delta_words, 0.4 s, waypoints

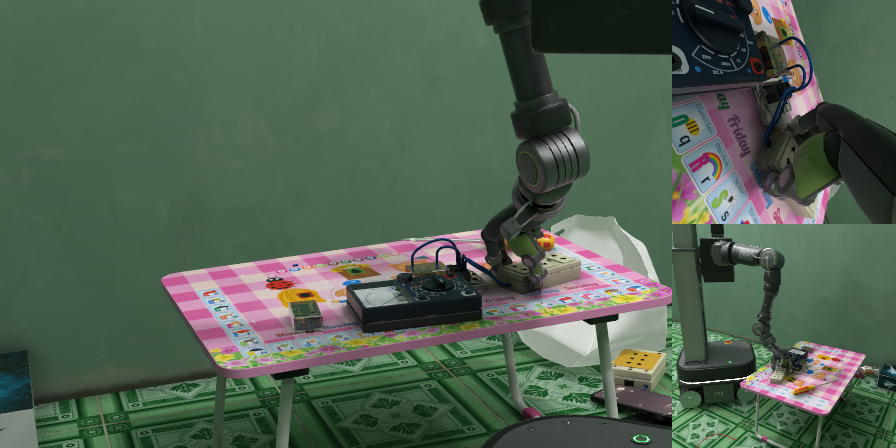R 221 453 1403, 29 94 19, -56 0 83, 46, tips 16 20 113, 26 84 114, 6 82 114, -12 46 61, -26 44 56. Camera 766, -1 26 97, 100 5 0

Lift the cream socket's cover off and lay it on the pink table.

R right 0 tipaway 0 open 12t500492500i500502500m500504500r500500502l500500502
